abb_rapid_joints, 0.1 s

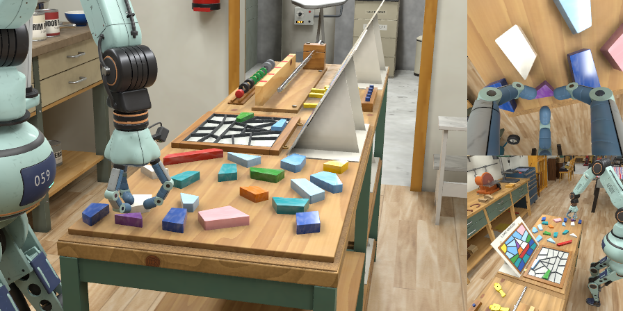R joints 31 32 109 6 33 9, 390 -247 43, 0 0 -100, 70 -71 1, 30, tips 0 -23 133, 20 12 133, -20 11 133. Torso joints 289. Base. Camera 855 -1368 519, -23 93 -30, 97 25 0
MoveAbsJ [31.1,31.9,109.3,6.5,32.7,9.0], vmax, fine, tool0;
g_MoveTo 30.1;
Set_thumb [0.0,-23.1,133.0];
Set_index [19.9,11.6,132.8];
Set_middle [-20.0,11.4,132.5];
Set_torso [288.7];
Set_base [0.0,0.0,0.0];

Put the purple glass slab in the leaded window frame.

MoveAbsJ [31.1,33.4,109.3,6.7,31.2,8.7], vmax, fine, tool0;
g_MoveTo 30.7;
Set_thumb [0.0,-23.7,133.1];
Set_index [20.1,11.8,132.9];
Set_middle [-20.4,11.6,132.7];
